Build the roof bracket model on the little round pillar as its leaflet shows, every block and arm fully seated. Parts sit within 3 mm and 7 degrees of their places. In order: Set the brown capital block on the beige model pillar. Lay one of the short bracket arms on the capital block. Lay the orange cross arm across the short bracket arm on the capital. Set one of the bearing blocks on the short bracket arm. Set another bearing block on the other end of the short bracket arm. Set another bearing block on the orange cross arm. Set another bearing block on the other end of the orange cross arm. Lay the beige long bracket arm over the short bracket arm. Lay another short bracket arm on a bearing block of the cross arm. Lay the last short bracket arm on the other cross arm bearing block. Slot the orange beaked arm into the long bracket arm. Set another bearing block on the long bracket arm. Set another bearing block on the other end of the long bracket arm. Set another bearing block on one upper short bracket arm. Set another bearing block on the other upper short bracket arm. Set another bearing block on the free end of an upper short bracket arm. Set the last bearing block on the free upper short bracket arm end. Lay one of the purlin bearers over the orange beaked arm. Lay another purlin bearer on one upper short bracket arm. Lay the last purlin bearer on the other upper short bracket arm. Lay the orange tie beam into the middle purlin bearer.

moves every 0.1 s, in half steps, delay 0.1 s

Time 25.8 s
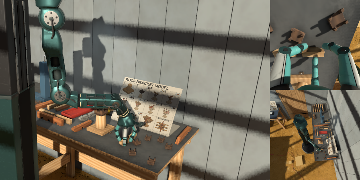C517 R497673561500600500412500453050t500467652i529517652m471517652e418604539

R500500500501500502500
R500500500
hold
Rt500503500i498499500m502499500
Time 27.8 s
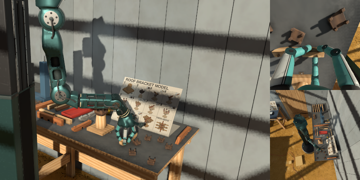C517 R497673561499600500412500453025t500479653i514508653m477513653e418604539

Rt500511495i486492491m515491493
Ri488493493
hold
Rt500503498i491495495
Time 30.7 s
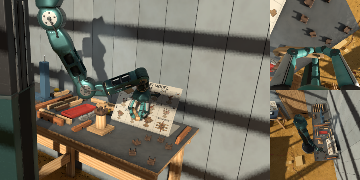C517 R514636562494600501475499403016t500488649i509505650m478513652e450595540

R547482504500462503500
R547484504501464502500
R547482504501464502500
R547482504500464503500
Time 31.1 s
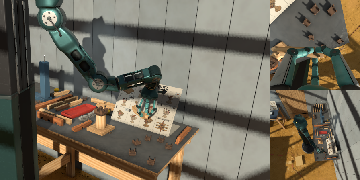C517 R523632563492600498501499400016t500488649i509505650m477513652e463586541

R544482504500466503500
R528488503498478501500
R510494500500490500500
hold
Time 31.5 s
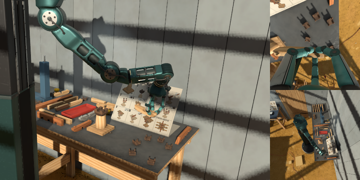C517 R532629563491599496523498403016t500488649i509505650m478513652e475574543

hold
hold
hold
B497500503
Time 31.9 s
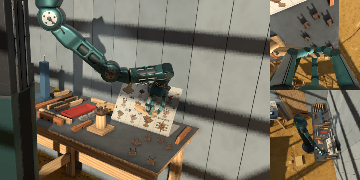C517 R532629563491600496524499403016t500488649i509505650m478513652e475574543

B486500512
R498500501 B471499526
R492496503 B457498540
B446498549
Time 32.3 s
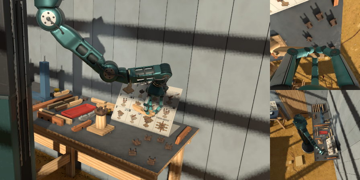C517 R527630568490599496527499404016t500488649i509505650m478513652e470574546

B439497554
B437497556
R500500500 B439497556
B446498548
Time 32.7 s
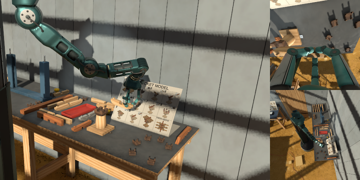C517 R496629589492600495541498409016t500488649i509505650m478513652e444574558

B456498540
B469499528
R506502498 B484499514
R509504495
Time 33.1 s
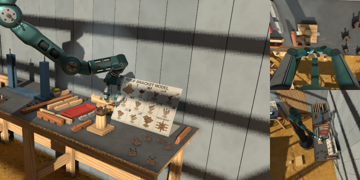C517 R470629601493600494551498414016t500488649i509505650m478513652e423575564

hold
hold
hold
hold
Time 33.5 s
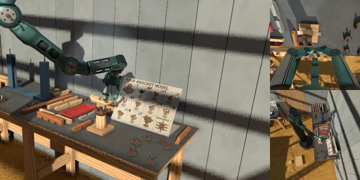C517 R470630601492600494552499414016t500488649i509505650m478513652e422575564

hold
hold
hold
R512516498
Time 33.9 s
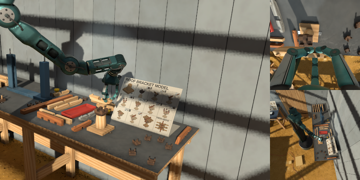C517 R469629601493600494552499414016t500488649i509505650m478513652e422574564

R515530496500502500500
R510536497
R504532499
R500520500
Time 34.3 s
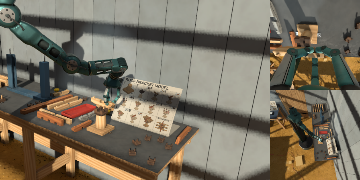C517 R471634600492600494551499414016t500488649i509505650m478513652e424572564

hold
hold
R500500500
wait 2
R497504500503500500500
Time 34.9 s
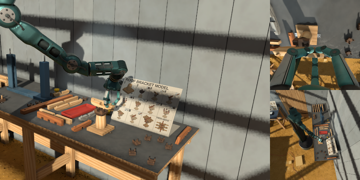C517 R471637600492600494551499414016t500488649i509505650m478513652e424572564

R496508501504498499500
R496508498
R500506500
R500504500
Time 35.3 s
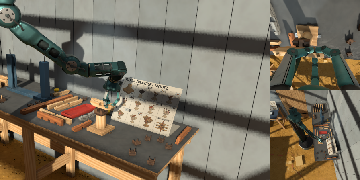C517 R471638600493600496552500414016t500488649i509505650m478513652e423574564

R500506500
R500506500
R500508500
R500508500
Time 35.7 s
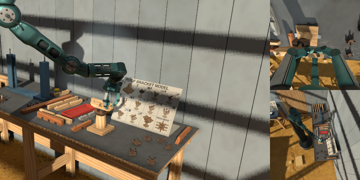C517 R471639600493600496552500414016t500488649i509505650m477513652e423573564

R499510498500502500500
R500510500
R500510500
R500506500
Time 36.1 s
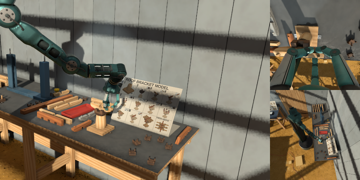C517 R471641600493600496551500414016t500488649i509505650m477513652e423573564

hold
hold
hold
Rt500496500i503502500m497502500
Rt500495500m497502499
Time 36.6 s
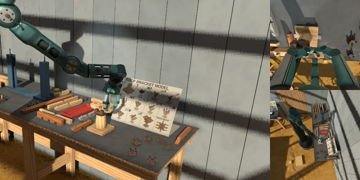C517 R471642600493600496551500414016t500488649i509505650m477513652e423573564

Rt500495500m497502499
Rt500498500i503502499m497502499
Rt500502500i503502499m497502500
Rt500500502i504502501m498501501
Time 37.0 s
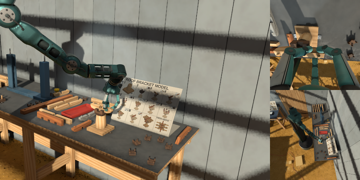C517 R471642600493600496551500414024t500483649i512507650m474515652e423573564

Rt500498503i505503503
Ri502501502
Rt500498501i501501502
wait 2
R500478500
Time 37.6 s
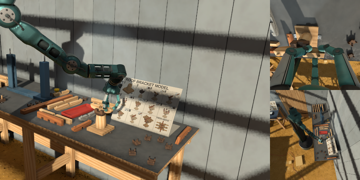C517 R471642600493600496551500414031t500481652i517510652m472516653e424573564

R500456500
R500444500
R499450498
R500468500
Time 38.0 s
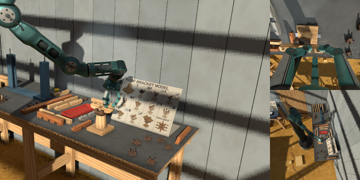C517 R471635600493600496551500414031t500481652i517510652m472516653e423574563

R500488500
R500498500
hold
R496496498500502500500t500493501i506503500m506497500
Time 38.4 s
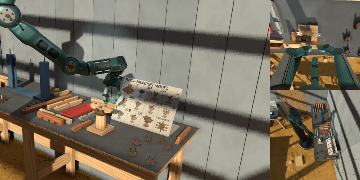C517 R471631600493600496551500414031t500481652i517510652m472516653e422574563

R473482498502510499500t500488501i510506500m501499500
R443466496505516496500t500487500i511506500m498501500
R413468493506522495500
R393480490506526498500
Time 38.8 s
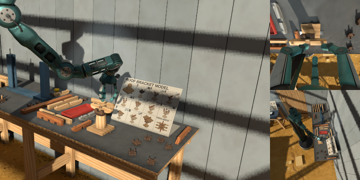C517 R464626600495600498544501410046t500468653i526515652m473516653e417581561

R383494491506526498500t500499500
R381504492506526498500
R386524491506526498500
R395544494505528496500
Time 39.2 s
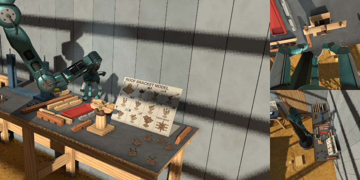C517 R441626598498600504527504404050t500466652i528516652m471517653e396596555

R415570493506528495500
R437590494506526495500
R461606495506526495500
R480610498503526495500
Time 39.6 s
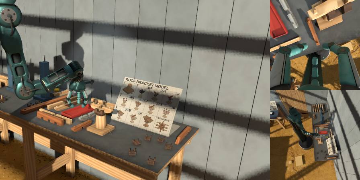C517 R425641597502600508508507401050t500466652i529516652m471517653e373603545

R494598499503520495500
R500580500502512496500
R500548500
R500520500502502499500
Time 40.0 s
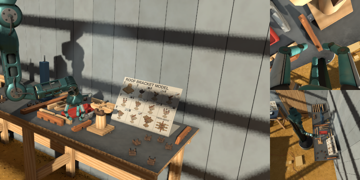C517 R423659597505599508496509400050t500466652i529516652m471517653e363604540

hold
hold
R500516500
R498534501
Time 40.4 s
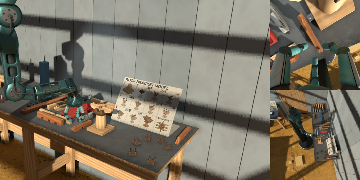C517 R424660597506599509496510401050t500466652i529516652m471517653e363604540

R497546500
R497546500
R499540498
R500532500
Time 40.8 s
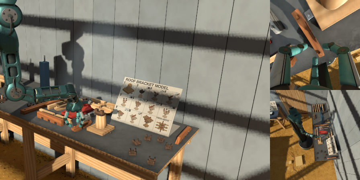C517 R423670597506599509496509401050t500466652i529516652m471517653e363604540

R500518500
hold
hold
Rt500503500i498499500m503498500
Rt500505500i496497500m505497500
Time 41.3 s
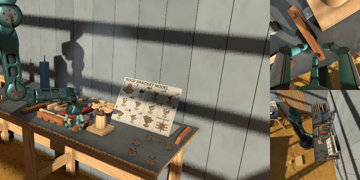C517 R423673597506599509496509401050t500467652i528516652m471517653e363604540

Rt500505500
Rt500505500i496497500m505497500
Rt500505500i496497500m505497500
Rt500505500i496497500m505497500
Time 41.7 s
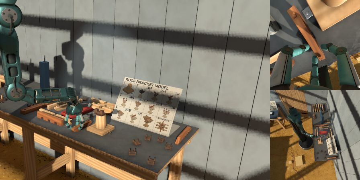C517 R423673597506599509496509401038t500473652i524514653m477513653e363604540

Rt500505500i496497500m505497500
Rt500505500i496497500m505497500
Rt500505500i499500500m505497500
Rt500499500m506497499
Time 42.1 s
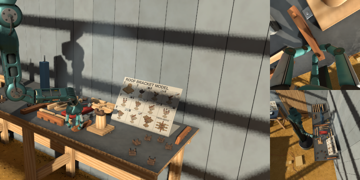C517 R423673597506599509496509401027t500479653i520512653m482511653e363604540

Rt500499500m506496499
Rt500503499i495497498m504498498
Rt500508498i490494496m508496496
Rt500511496i485491493m512493493
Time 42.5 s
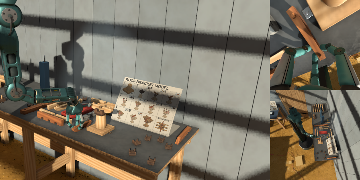C517 R423673597506599509496509401024t500480652i521512653m486508653e363604540

Rt500510495i484491492m513493492
Rt500508496
Rm510494494
Ri483490492
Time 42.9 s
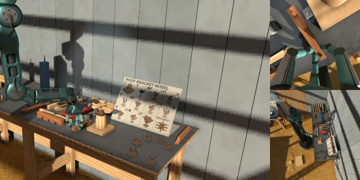C517 R423673597506599509496509401017t500487650i522513653m490506650e363604540

R500496500m509495495
R500474500t500504498
R500448500
R500434500
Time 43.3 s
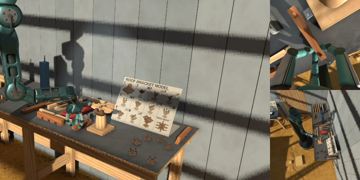C517 R423669597506599509496509401017t500487650i522513653m490506650e363604540

R500436500
R500458500
hold
hold
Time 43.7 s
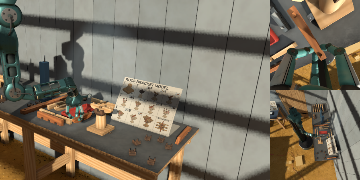C517 R423659597506599509496510401017t500487650i522513653m490506650e362604540

hold
R487464503498498501500
R478424507496496501500
R482396512496500501500
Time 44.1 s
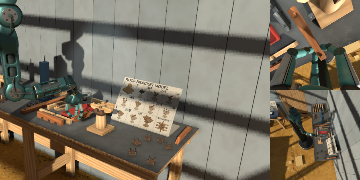C517 R422654597506599509497509400017t500487650i522513653m490506650e362604540

R496388514496504501500
R517390515496506501500
R541400513497506500500
R572428501499504496500
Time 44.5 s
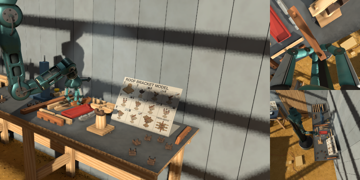C517 R422632600506600506494506400017t500487650i522513653m490506650e367604543

R598458489503502490500
R609494483504498489500
R606516485506498488500
R583536488504498489500
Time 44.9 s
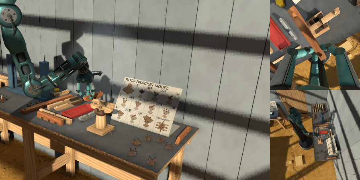C517 R441626598512599507494508400017t500487650i522513653m490506650e380602549

R555542492
R525530496501500494500
R507512499
hold
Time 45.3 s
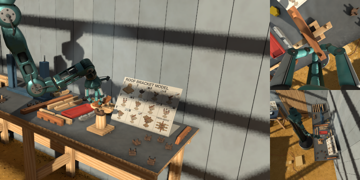C517 R452633597516598509495510401017t500487650i522513653m490506650e385600549

hold
R497504500501500504500
R497508500502500509500
R500508500
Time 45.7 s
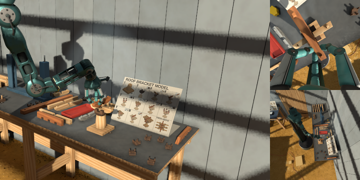C517 R451633597515599509495510401017t500487650i522513653m490506650e385601549

R502506499
R500504500
R499506498
R498506501
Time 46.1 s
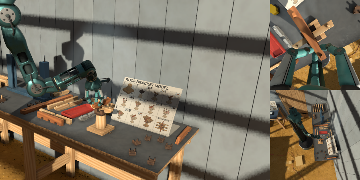C517 R451635596513599510495510401017t500487650i522513653m490506650e385600549

R500506500
R500504500
R500504500
hold
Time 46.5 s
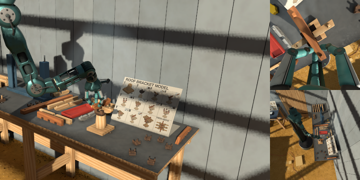C517 R451636596513599510495510401017t500487650i522513653m490506650e385601549

hold
hold
R500506500
R500510500
R500510500
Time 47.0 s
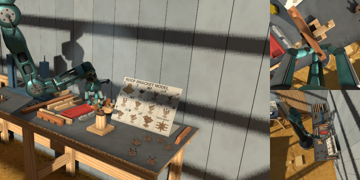C517 R451637597513599510495510401017t500487650i522513653m490506650e385601549

R500508500
R500508500
R500506500
R500506500
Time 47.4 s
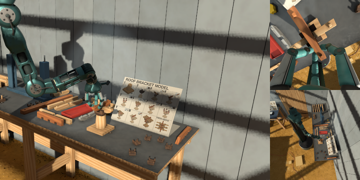C517 R451639597513599510495510401017t500487650i522513653m490506650e384601549

R499506498
hold
R500502500
hold
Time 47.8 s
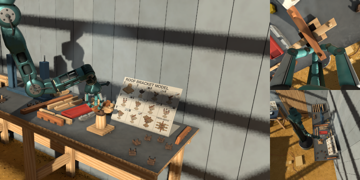C517 R451639596513599510495510401016t500488649i522513653m490506650e384601549

hold
R500504500
R500508500501502502500
R500512500
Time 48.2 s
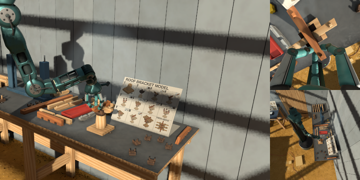C517 R451640597513599510495510401016t500488649i522513653m490506650e384601549

R500510500
R500506500
hold
R500500500
